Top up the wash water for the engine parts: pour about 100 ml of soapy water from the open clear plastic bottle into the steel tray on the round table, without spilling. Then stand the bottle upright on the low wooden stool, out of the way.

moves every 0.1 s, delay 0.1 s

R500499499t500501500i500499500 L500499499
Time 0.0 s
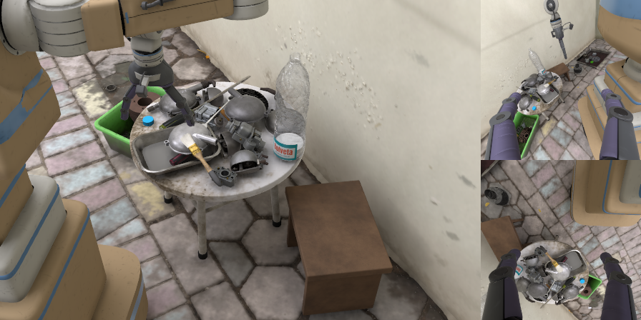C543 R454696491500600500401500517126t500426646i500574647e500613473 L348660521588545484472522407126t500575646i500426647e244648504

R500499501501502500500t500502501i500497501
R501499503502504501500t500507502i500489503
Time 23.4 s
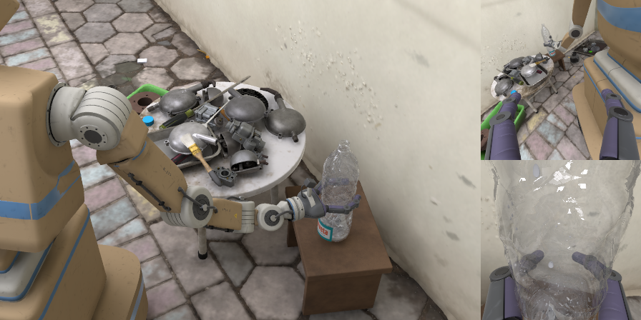C543 R571770503594499535535500406045t500465645i500526644e469732458 L348718521587545482472519406126t500575646i500426647e240701509

R501507500
R500504500
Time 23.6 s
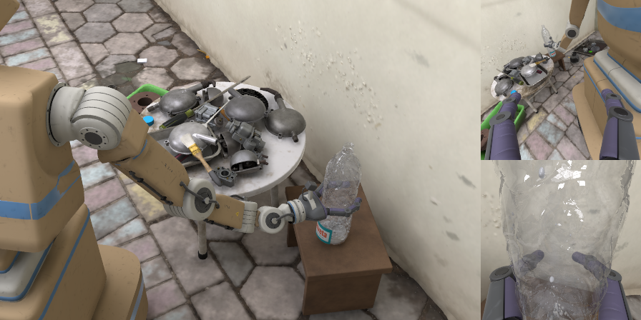C543 R572773503594500535535500406045t500465645i500526644e470730463 L348718521587545482472519406126t500575646i500426647e240701509

hold
R499501499
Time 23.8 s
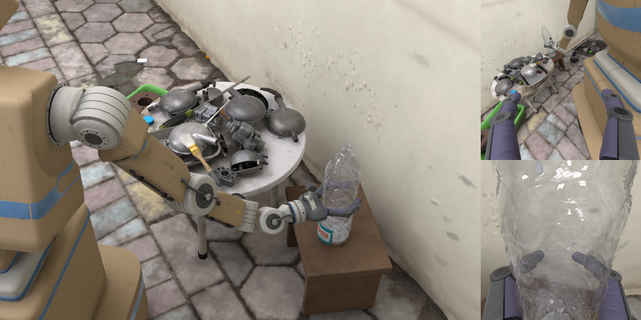C543 R572773503594500535535500406045t500465645i500526644e471730466 L348718520588545482472519406126t500575646i500426647e240701509

hold
hold
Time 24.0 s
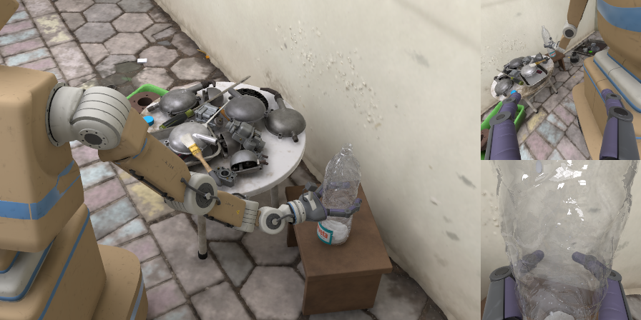C543 R572773503594500535535500406045t500465645i500526644e471729466 L348718520588545482472519406126t500575646i500426647e240701509

hold
hold
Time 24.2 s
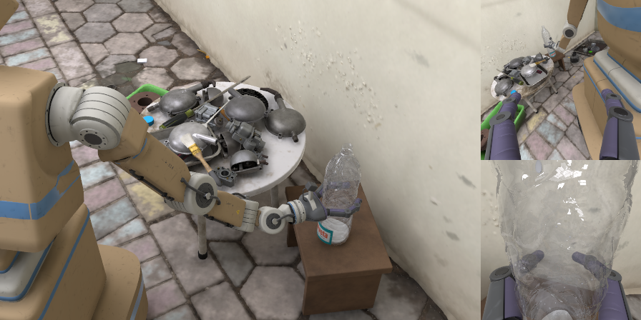C543 R572773503594500535535500406045t500465645i500526644e471729466 L348718520588545482472518406126t500575646i500426647e240701509

Rt500506500i500492499
Rt500499500i500500501
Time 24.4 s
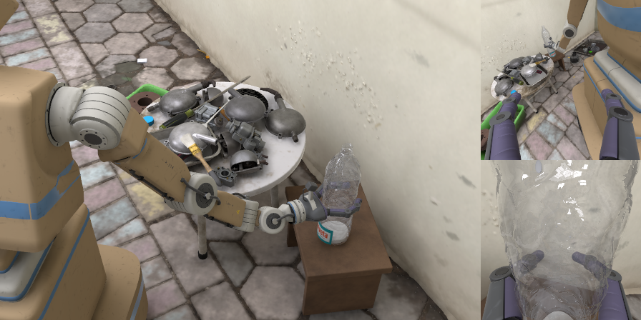C543 R572773503594500535535500406045t500465645i500526644e471729466 L348718520588545482472518406126t500575646i500426647e240701509

Rt500498500i500502500
Rt500497500i500503500
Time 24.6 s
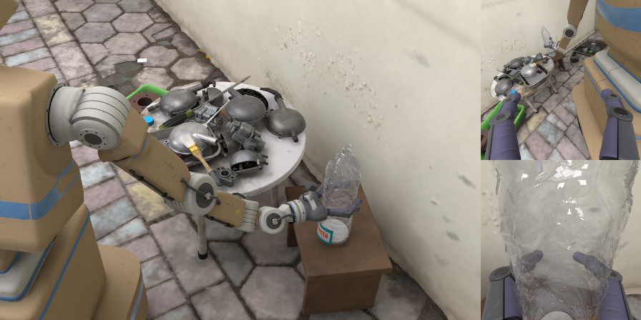C543 R572773503594500535535500406050t500462645i500528645e471729466 L348718521588545482472518406126t500575646i500426647e240701509

Rt500490500i500514500
Rt500477500i500530501
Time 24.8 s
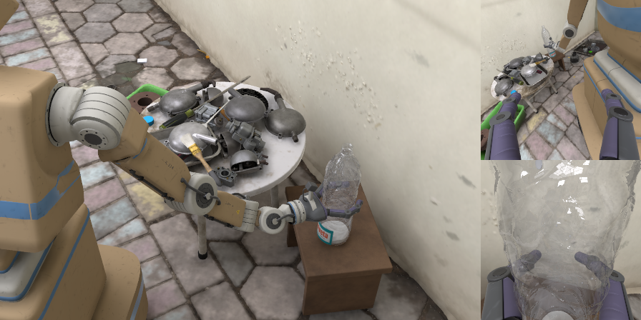C543 R572774503594501535535500406056t500459645i500531645e471729466 L348718521588545482472518406126t500575646i500426647e240701509

Rt500462497i500546498
Rt500472499i500534500
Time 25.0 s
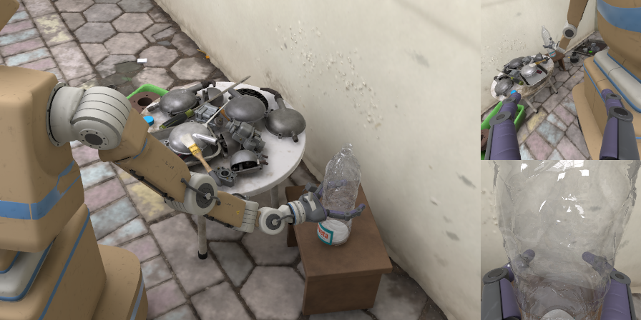C543 R572774503594500535535500406090t500443646i500550647e471729466 L348718521587545482472518406126t500575646i500426647e240701509

Rt500489500i500516499
Rt500501502i500501501
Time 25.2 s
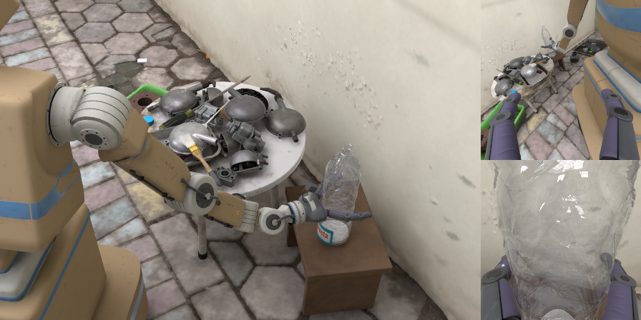C543 R572774503594500535535500406126t500422644i500575645e471729466 L348718521587545482472519406126t500575646i500426647e240701509

hold
hold
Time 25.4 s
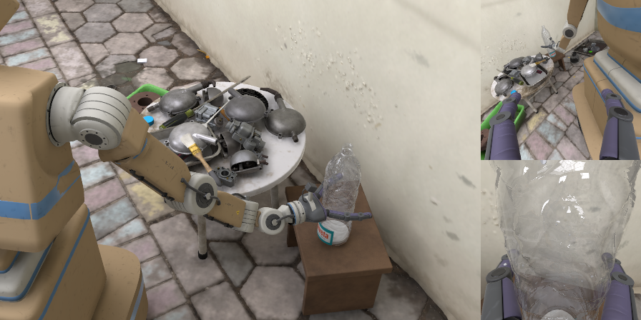C543 R572774503594500535535500406126t500424646i500575646e471729466 L348718521587545482472519406126t500575646i500426647e240701509

Rt500501500
hold
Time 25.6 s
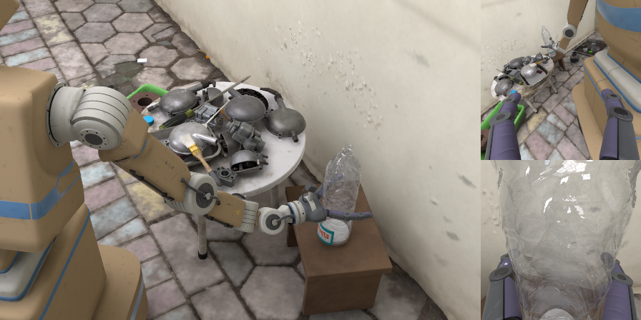C543 R572774503594500535535500406126t500425646i500574646e471729466 L348718521587545482472519406126t500575646i500426647e240701509

hold
hold
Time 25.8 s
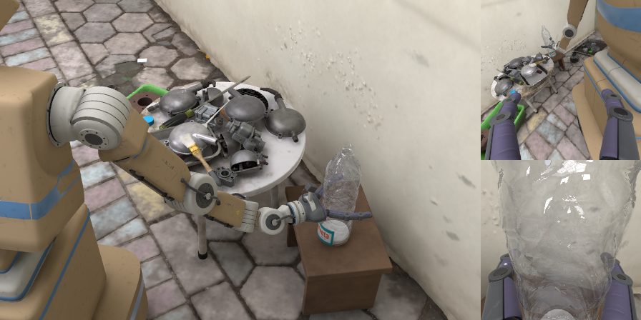C543 R572774503594500535535500406126t500425646i500574646e471729466 L348718521587545482472518406126t500575646i500426647e240701509

hold
R499497499
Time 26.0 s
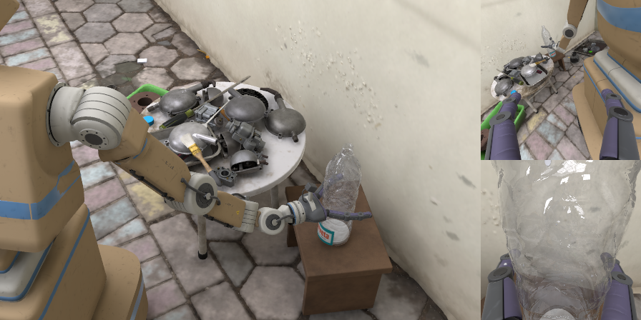C543 R572774503594500535535500406126t500425646i500574646e471729466 L348718521587545482472518406126t500575646i500426647e240701509

hold
hold
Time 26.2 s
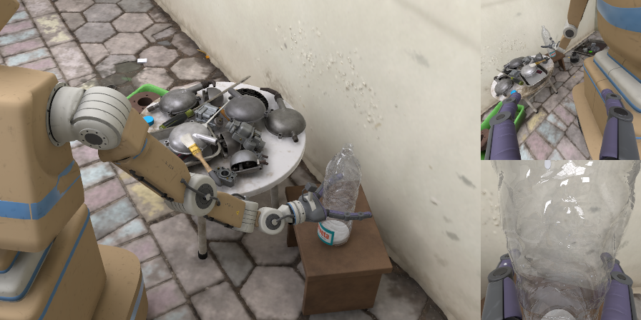C543 R572774503594500535535500406126t500425646i500574646e471730466 L348718520587545482472518406126t500575646i500426647e240701509

hold
hold
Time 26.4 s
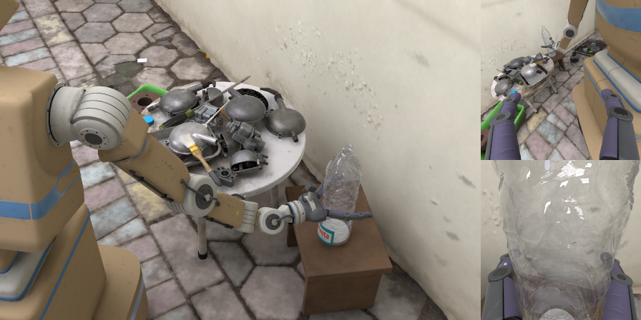C543 R572774503594500535535500406126t500425646i500574646e471730465 L348718520587545482472518406126t500575646i500426647e240701509

R496497498
R490497496
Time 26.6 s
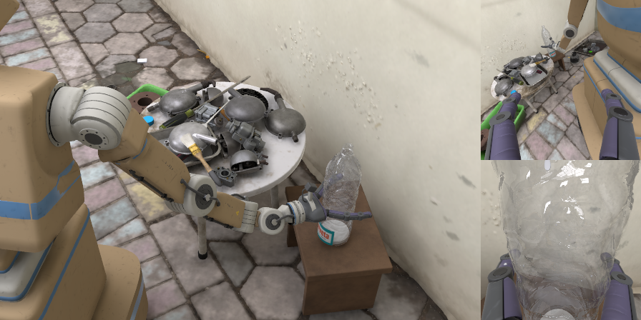C543 R571774503594500535535500406126t500425646i500574646e471730465 L348718521587545482472518406126t500575646i500426647e240701509

R482497493
R475496490
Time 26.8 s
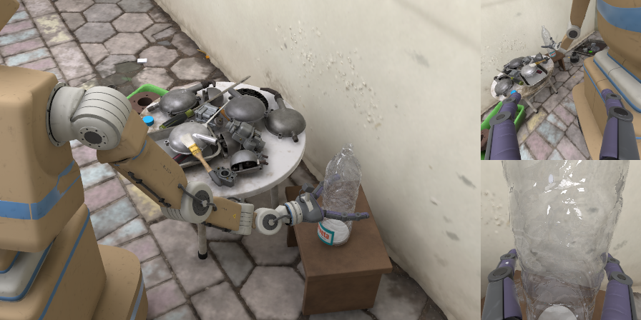C543 R569773502594500535535500406126t500425646i500574647e469731461 L348718520587545482472518406126t500575646i500426647e240701509

R469493488e483507462
R465490486
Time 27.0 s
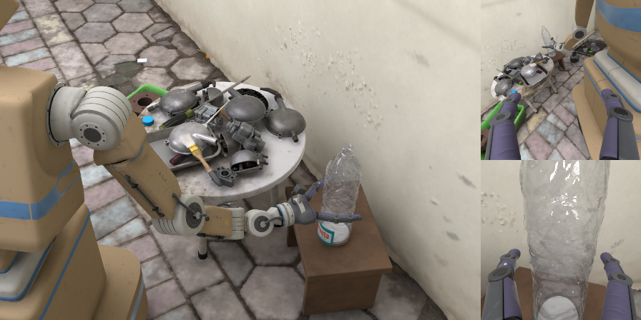C543 R563773500594501535535500406126t500425646i500574647e465734454 L348718520587545482472518406126t500575646i500426647e240701509

R464486486
R467483487
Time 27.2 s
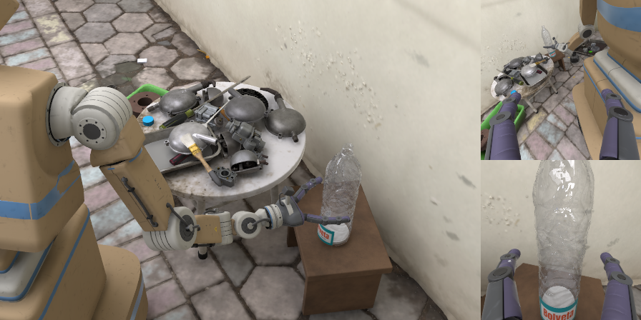C543 R555771497594501535535500406126t500425646i500574647e461735444 L348718520587545482472519406126t500575646i500426647e240701509

R470483488
R475485490501500499500
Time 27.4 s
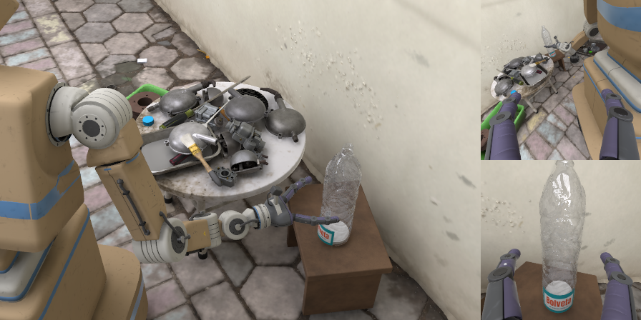C543 R548767494594501535535500406126t500425646i500574647e457734436 L348718520588545482472518406126t500575646i500426647e240701509

R483489493
R490493496
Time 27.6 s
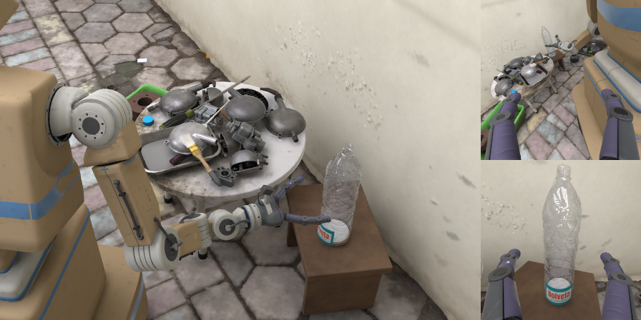C543 R543765492594501534534500406126t500425646i500574647e453734431 L348718520588545482472518406126t500575646i500426647e240701509

R495496498
hold
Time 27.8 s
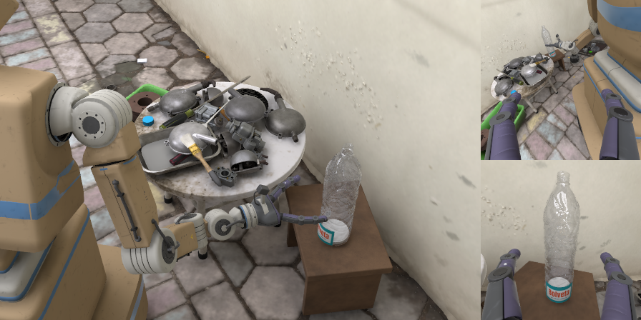C543 R541764492594500534534500406126t500425646i500574647e452733429 L348718520588545482472518406126t500575646i500426647e240701509

hold
hold
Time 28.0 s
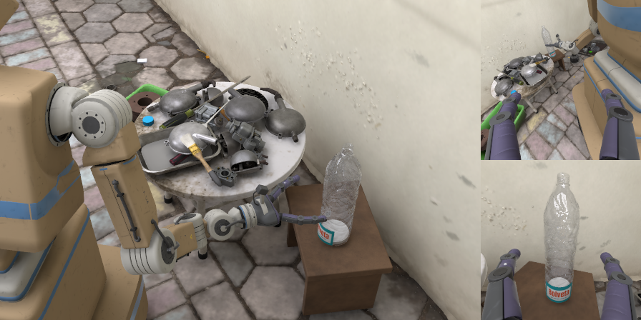C543 R541763492594500534534500406126t500425646i500574647e452733429 L348718521588545482472518406126t500575646i500426647e240701509

hold
hold
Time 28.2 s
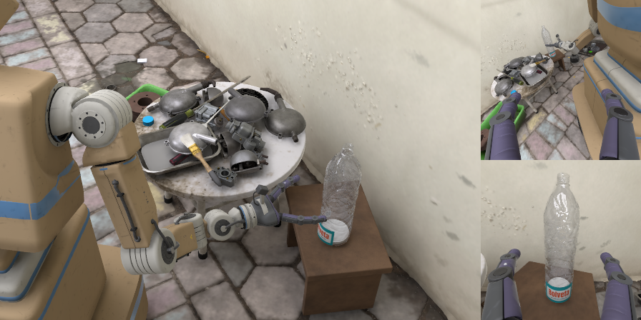C543 R541763492594500535535500406126t500425646i500574647e452733429 L348718521588545482472519406126t500575646i500426647e240701509

R500499500
hold
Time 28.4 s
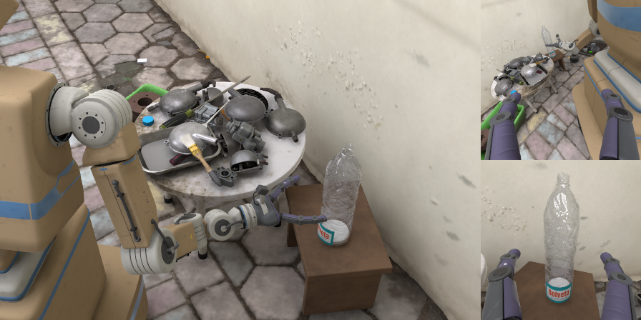C543 R541763492594500535535500406126t500425646i500574647e452733429 L348718520588545482472519406126t500575646i500426647e240701509

R500499500
hold
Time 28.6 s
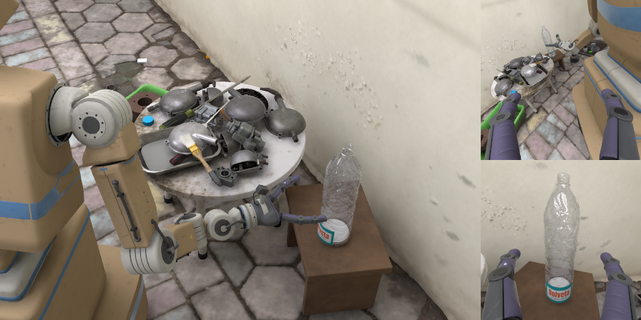C543 R541763492594500535535500406126t500425646i500574647e452733429 L348718521588545482472518406126t500575646i500426647e240701509

R500499500
hold
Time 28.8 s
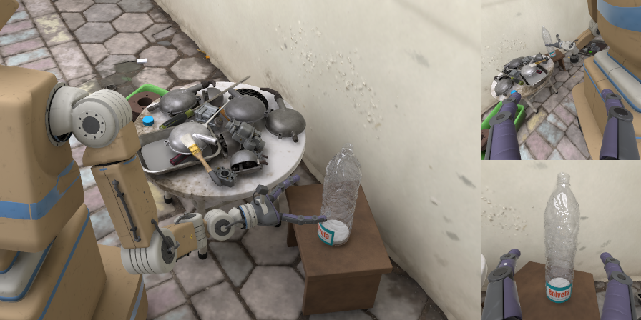C543 R541764492594500535535500406126t500425646i500574647e452733429 L348718521587545482472518406126t500575646i500426647e240701509

hold
hold
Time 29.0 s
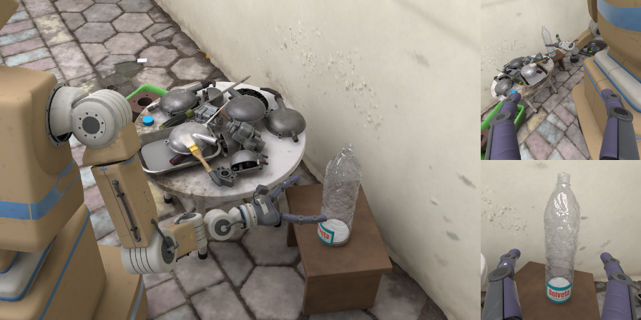C543 R541764492594500535535500406126t500425646i500574647e452734429 L348718521587545482472518406126t500575646i500426647e240701509

hold
hold
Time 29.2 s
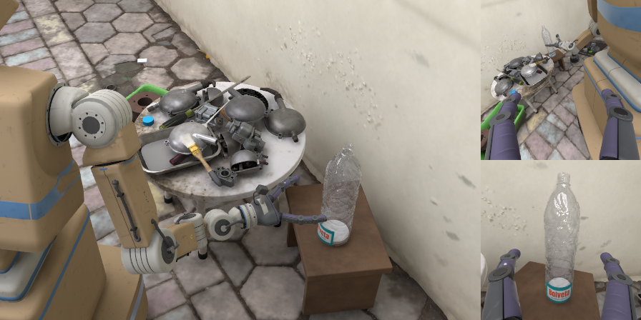C543 R541764492594500535535500406126t500425646i500574647e452734429 L348718521588545482472518406126t500575646i500426647e240701509

hold
hold
